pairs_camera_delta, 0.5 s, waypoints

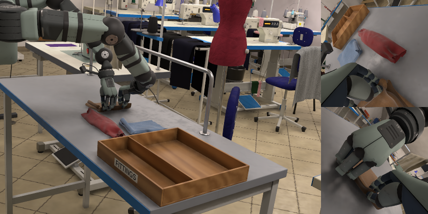R -154 -6 1695, -22 85 47, -55 -51 66, 0, tips 13 36 103, 18 49 105, 3 48 105, -11 44 102. L -225 0 1647, -24 85 46, -54 -51 66, 1, tips 12 -34 103, 17 -47 105, 3 -48 105, -10 -45 102. Base. Camera 1354, 9 -95 -30

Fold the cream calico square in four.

R: position x=+6 y=-6 z=-9 rotation rx=-6.3 ry=+0.7 rz=-4.5 grip=+15 thumb thumb_x=-1 thumb_y=-11 thumb_z=+2 index index_x=+0 index_y=+6 index_z=+0 middle middle_x=+0 middle_y=+6 middle_z=+1 ring ring_x=+0 ring_y=+10 ring_z=+0 | L: position x=+7 y=-4 z=-9 rotation rx=-6.3 ry=+0.8 rz=-4.3 grip=+13 thumb thumb_x=+0 thumb_y=+10 thumb_z=+1 index index_x=+1 index_y=-6 index_z=+1 middle middle_x=+0 middle_y=-5 middle_z=+1 ring ring_x=+0 ring_y=-8 ring_z=+0 | base forward=+0 left=+0 turn_left=+0.0
